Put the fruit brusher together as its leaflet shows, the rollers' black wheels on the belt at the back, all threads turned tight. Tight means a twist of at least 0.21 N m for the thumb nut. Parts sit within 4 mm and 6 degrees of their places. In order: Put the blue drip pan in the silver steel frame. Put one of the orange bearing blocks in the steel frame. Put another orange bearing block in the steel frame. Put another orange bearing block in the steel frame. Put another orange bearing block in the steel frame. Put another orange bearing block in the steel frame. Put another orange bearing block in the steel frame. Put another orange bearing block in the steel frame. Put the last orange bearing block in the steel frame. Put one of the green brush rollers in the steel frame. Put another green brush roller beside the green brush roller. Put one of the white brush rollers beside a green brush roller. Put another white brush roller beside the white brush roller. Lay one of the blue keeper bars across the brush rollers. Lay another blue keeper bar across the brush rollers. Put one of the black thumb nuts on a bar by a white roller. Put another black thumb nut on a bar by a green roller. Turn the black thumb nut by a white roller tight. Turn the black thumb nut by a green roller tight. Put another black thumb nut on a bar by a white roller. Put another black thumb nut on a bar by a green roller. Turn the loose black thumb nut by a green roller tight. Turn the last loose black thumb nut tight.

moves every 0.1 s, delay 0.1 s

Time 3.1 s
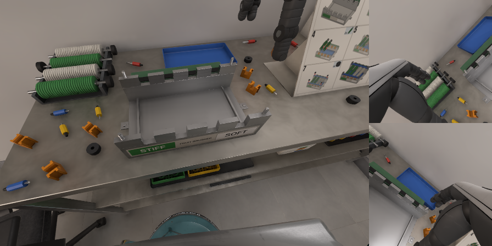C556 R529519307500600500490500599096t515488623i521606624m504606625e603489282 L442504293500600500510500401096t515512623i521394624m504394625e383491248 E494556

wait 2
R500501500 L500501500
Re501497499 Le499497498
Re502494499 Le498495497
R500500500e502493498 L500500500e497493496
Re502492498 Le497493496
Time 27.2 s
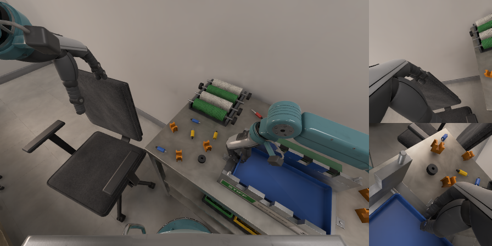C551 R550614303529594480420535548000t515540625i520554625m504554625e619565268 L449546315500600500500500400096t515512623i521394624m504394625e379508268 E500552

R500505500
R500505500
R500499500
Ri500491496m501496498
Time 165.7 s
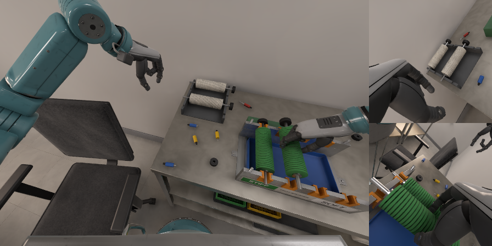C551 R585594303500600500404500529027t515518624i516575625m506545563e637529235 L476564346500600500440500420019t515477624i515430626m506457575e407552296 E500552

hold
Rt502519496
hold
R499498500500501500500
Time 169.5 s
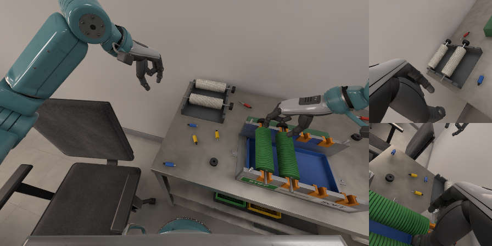C551 R573585318501600499419501559034t515513625i515580626m506544574e633547248 L476564346500600500440500420019t515477624i515430626m506457575e407552296 E500552

R463502548500529501500
R463503548501529500500
R464504547501529499500
R464504547501529499500
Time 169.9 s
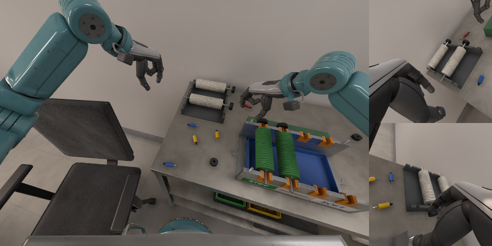C551 R558586339499600499451500587034t515513625i515581626m506544575e618562271 L476564346500600500440500420019t515477624i515430626m506457575e407552296 E500552

R464504547500529500500
R463504547500529500500
R463504547501528499500
R466509544501527499500
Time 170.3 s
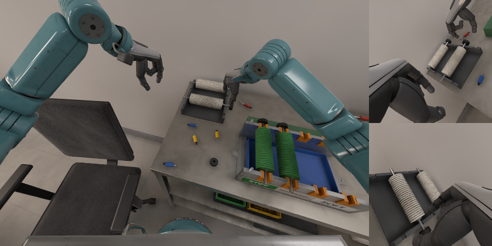C551 R542587360499600499493501600034t515513625i515581626m506544575e595565290 L476564346500600500440500420019t515477624i515430626m506457575e407552296 E500552

R471522538501523499500
R479531528501517499500
R489532515501509500500
R497526505500503500500
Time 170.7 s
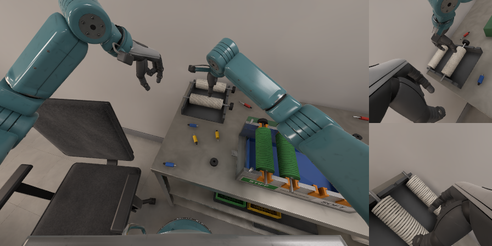C551 R530594376500600500526500596034t515513625i515581626m506544575e572563299 L476564346500600500440500420019t515477624i515430626m506457575e407552296 E500552

R501515500500501500500
hold
hold
hold
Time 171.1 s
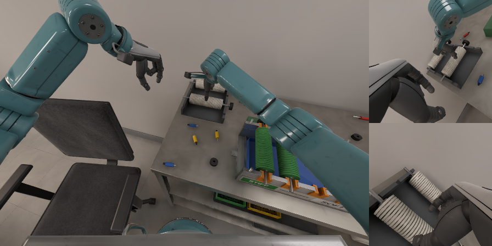C551 R529601377500600500530500596034t515513625i515581626m506544575e569565299 L476564346500600500440500420019t515477624i515430626m506457575e407552296 E500552

R500501500
R500501500
R500509500
R500519500
R500523501
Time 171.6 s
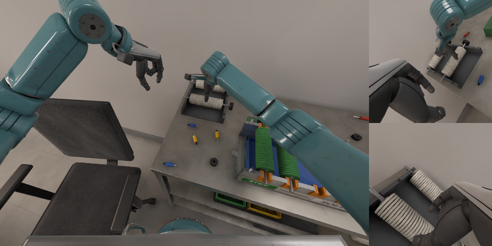C551 R529603377500600500530500596034t515513625i515581626m506544575e569566299 L476564346500600500440500420019t515477624i515430626m506457575e407552296 E500552

R500522501t500501500i500499500
R500515500t500504500i500495500e500502498
R500506500e502499500
Rt500504500i500495500
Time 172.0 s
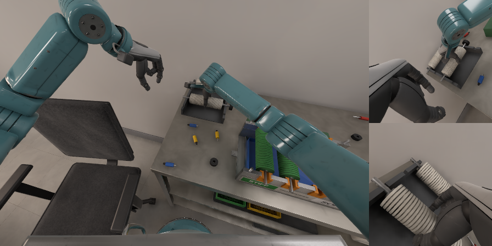C551 R529612378500600500529500596031t516515625i515578626m506544575e568569297 L476564346500600500440500420019t515477624i515430626m506457575e407552296 E500552

Rt500501500i500498500
Rt500508499i501491499m500500498
Rt500515497i501484497m500500497
Rt501518497i502481496m500500497
R500499500m500500497
R500490500t501519496i502480496m500500497
R500478500m500500497
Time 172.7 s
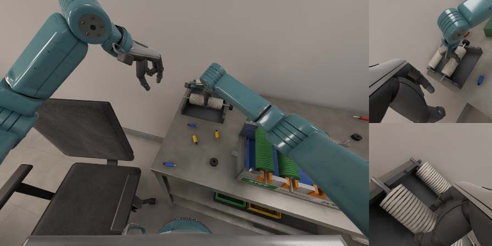C551 R529612378500600500530500596028t515517624i516576625m506544571e569569297 L476564346500600500440500420019t515477624i515430626m506457575e407552296 E500552

R500469500m500500497
R500466500
R500465500m500500497
R500465500
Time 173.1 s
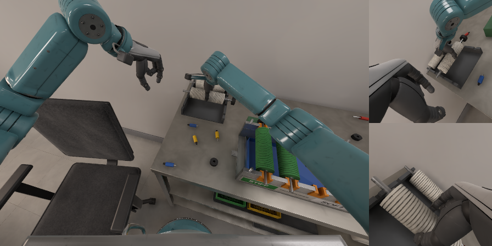C551 R529600378500600500530500596027t515517624i515575625m506544567e569565299 L476564346500600500440500420019t515477624i515430626m506457575e407552296 E500552

R501463498500499500500m500500497
R503462495500497500500
R510462489500494499500
R517462482500490500500m500501498e528489499
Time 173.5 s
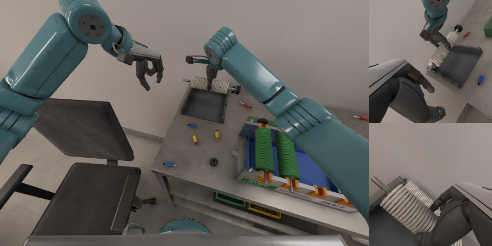C551 R529587377499600500528500596027t515517624i515575625m506544564e571559301 L476564346500600500440500420019t515477624i515430626m506457575e407552296 E500552

R527470472500484500500
R535480463499479500500
R540488457499476500500
R542491455499474500500
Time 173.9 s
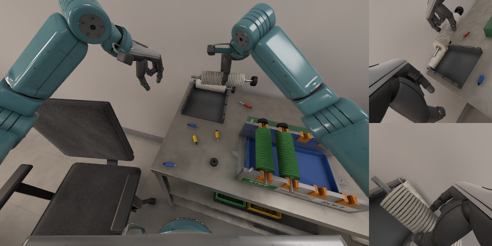C551 R540572365500600500506500600028t515517624i515575625m506545562e588558297 L476564346500600500440500420019t515477624i515430626m506457575e407552296 E500552

R543493455499474500500
R543493455499474500500
R542493454499473500500
R542493454499473500500
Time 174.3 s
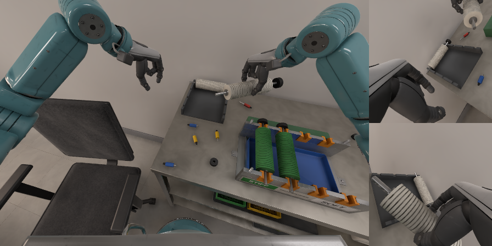C551 R558569346500600500468500595028t515517624i515575625m506545562e611560281 L476564346500600500440500420019t515477624i515430626m506457575e407552296 E500552

R543493454499474500500
R543493455499475501500
R538493460499477501500
R532494465499480500500
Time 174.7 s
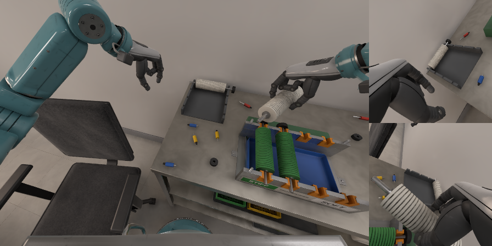C551 R576566326500600500434500575028t515517624i515575625m506545562e628554258 L476564346500600500440500420019t515477624i515430626m506457575e407552296 E500552

R529495469499482500500
R528497470500483500500e507493471
R529499470500483500500
R529504469499482501500
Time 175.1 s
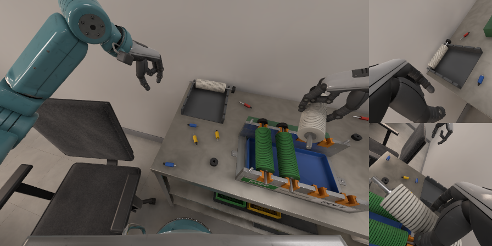C551 R588564314500600500418500557028t515517624i515575625m506545562e635546242 L476564346500600500440500420019t515477624i515430626m506457575e407552296 E500552

R527519472499484500500e492533486
R523539476499487500500e490534481
R515553484499491500500e489532479
R507557493
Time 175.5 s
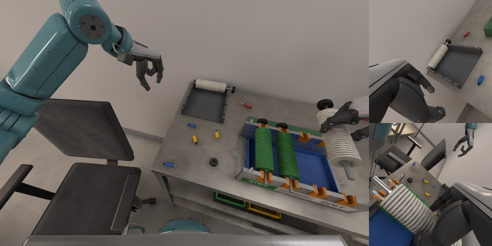C551 R600573300499600501406499533028t515517624i515575625m506545562e631561235 L476564346500600500440500420019t515477624i515430626m506457575e407552296 E500552

R502547498499499499500
R500533499
R499518499
hold
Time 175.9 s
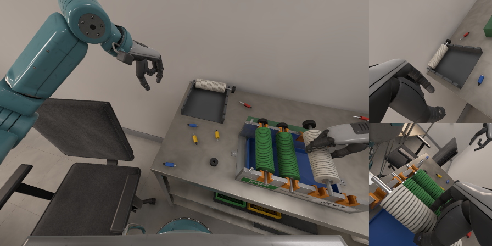C551 R602593298500600500404500529028t515517624i515575625m506545562e627570229 L476564346500600500440500420019t515477624i515430626m506457575e407552296 E500552

hold
hold
hold
hold
R501498500
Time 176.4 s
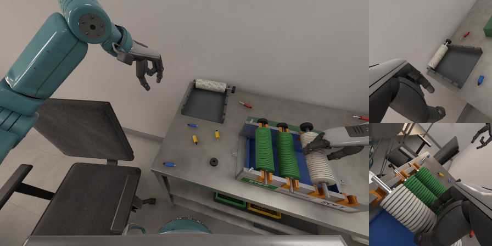C551 R602594298500600500404500529028t515517624i515575625m506545562e626571229 L476564346500600500440500420019t515477624i515430626m506457575e407552296 E500552

hold
hold
hold
R499500500
R498501500
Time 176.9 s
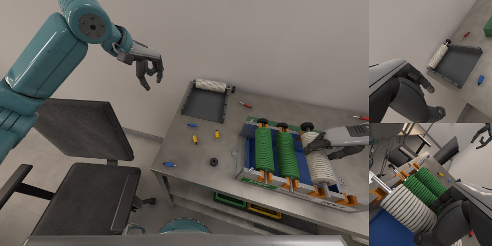C551 R602594298500600500404500529028t515517624i515575625m506545562e626571229 L476564346500600500440500420019t515477624i515430626m506457575e407552296 E500552

R498502499
R499504499
R500504500
R500505500
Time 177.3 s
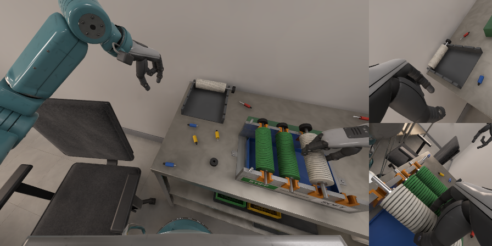C551 R601596298500600500404500529028t515517624i515575625m506545562e626572228 L476564346500600500440500420019t515477624i515430626m506457575e407552296 E500552

R500505500
R500504499
R500504500
R500504500
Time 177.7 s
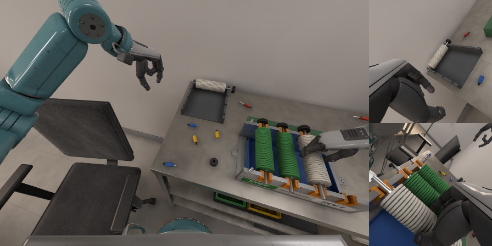C551 R602598298500600500404500529028t515517624i515575625m506545562e626573228 L476564346500600500440500420019t515477624i515430626m506457575e407552296 E500552

R500505500
R500505500
R499503500
R499501500
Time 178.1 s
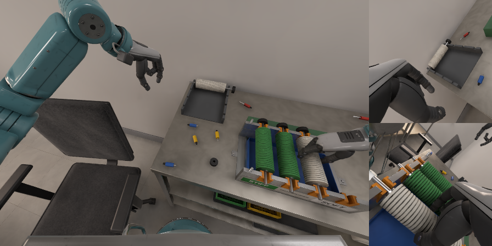C551 R602600298500600500404500529028t515517624i515575625m506545562e625574227 L476564346500600500440500420019t515477624i515430626m506457575e407552296 E500552

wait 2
R500501500t500511498i501489498
Rt500501500i500499500
Rt500499500i500501500
Rt500499500i500502500
Rt500499500i500502500
Rt500498500i500502500
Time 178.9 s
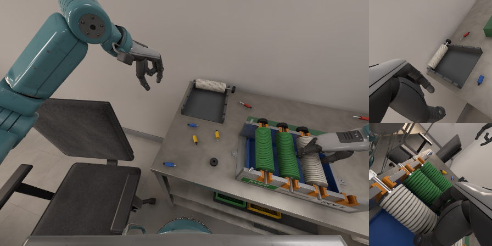C551 R601601298500600500404500529031t515515624i515578626m506545562e625574227 L476564346500600500440500420019t515477624i515430626m506457575e407552296 E500552

Rt500496500i500504500m500499504
Rm500499506
Rt500499500m500500506
Rm500500506
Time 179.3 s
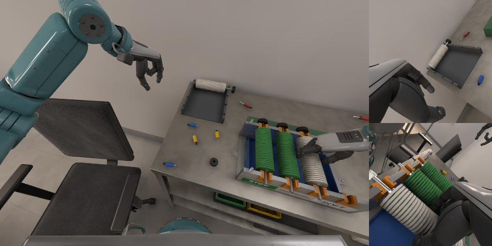C551 R601601298500600500404500529036t515511624i515581626m506544567e625574227 L476564346500600500440500420019t515477624i515430626m506457575e407552296 E500552

R500493500m500500506
R500480500
R498470507500504500500t500503500i500498500
R494466520500512500500t500507500i500493500m500500499
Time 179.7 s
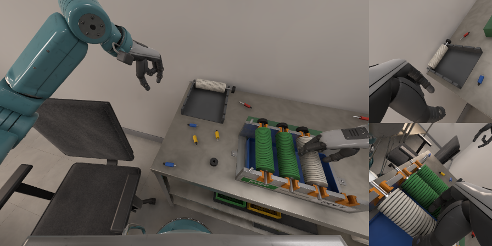C551 R601597298500600500404500529036t515512624i515582625m506544573e626572228 L476564346500600500440500420019t515477624i515430626m506457575e407552296 E500552

R489472535500520500500t500502500i500498500m500500501
R485486547500526500500t500499500i500501500
R483497553500529501500
R483501555501531501500e496497533
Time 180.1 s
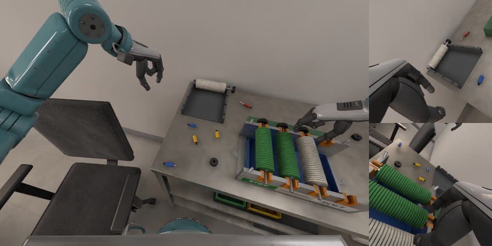C551 R596586314500600499419501558032t515515624i515579626m506544574e630565237 L476564346500600500440500420019t515477624i515430626m506457575e407552296 E500552

R483502555501531500500e488506538
R483502554501531500500e482512542
R484501548501527500500
R487501537501521500500
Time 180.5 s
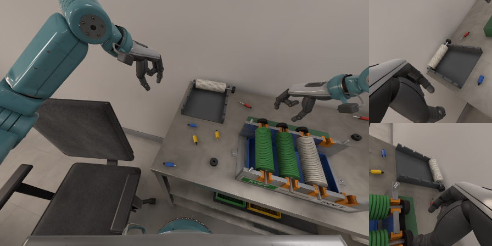C551 R589586337500600499452501588033t515514624i515580626m506544574e625566254 L476564346500600500440500420019t515477624i515430626m506457575e407552296 E500552

R492500524501514500500
R496500511
hold
hold
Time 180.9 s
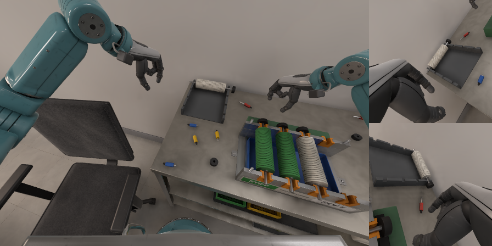C551 R587586346500600500468500595033t515514624i515580626m506544574e620568263 L476564346500600500440500420019t515477624i515430626m506457575e407552296 E500552

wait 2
R500501500
hold
R500501500
hold
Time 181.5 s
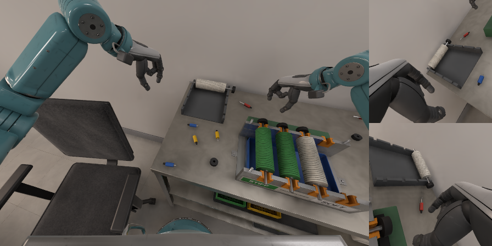C551 R587587346500600500467500594033t515514624i515580626m506544574e620568263 L476564346500600500440500420019t515477624i515430626m506457575e407552296 E500552

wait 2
B500497508
B501491524
B502485541
B503481554
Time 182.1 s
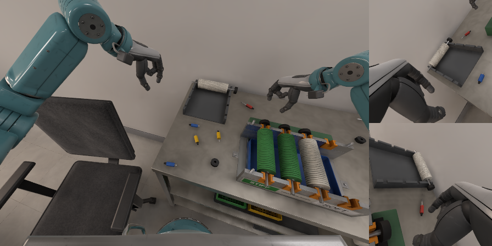C551 R587587346500600500467500594033t515514624i515580626m506544574e620569263 L476564346500600500440500420019t515477624i515430626m506457575e407552296 E500552

B503479560
B503479561
B503481556
B502485546
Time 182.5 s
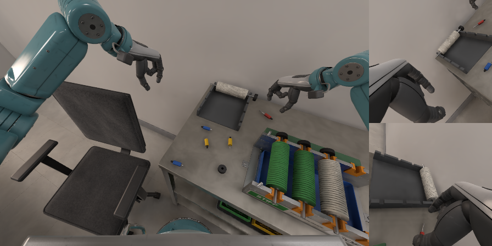C551 R587587346500600500467500594033t515514624i515580626m506544574e620569266 L476564346500600500440500420019t515477624i515430626m506457575e406552294 E500552

B501490531
B501495513
hold
hold
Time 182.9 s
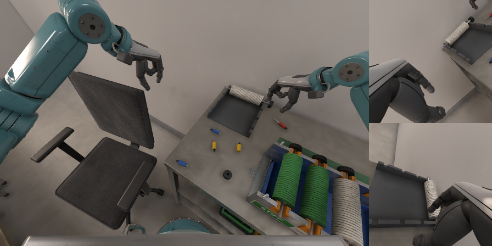C551 R587587346500600500467500594033t515514624i515580626m506544574e620569263 L476564346500600500440500420019t515477624i515430626m506457575e407552296 E500552

hold
hold
hold
hold
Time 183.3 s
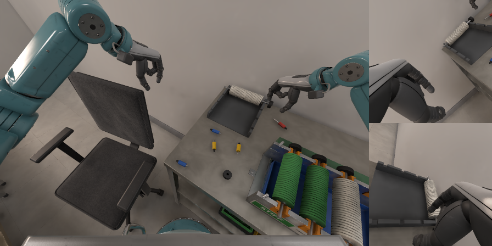C551 R587587346500600500467500594033t515514624i515580626m506544574e620569263 L476564346500600500440500420019t515477624i515430626m506457575e407552296 E500552

R498504511501507500500
R496508524502515500500
R494512536503523500500
R493515544503529500500
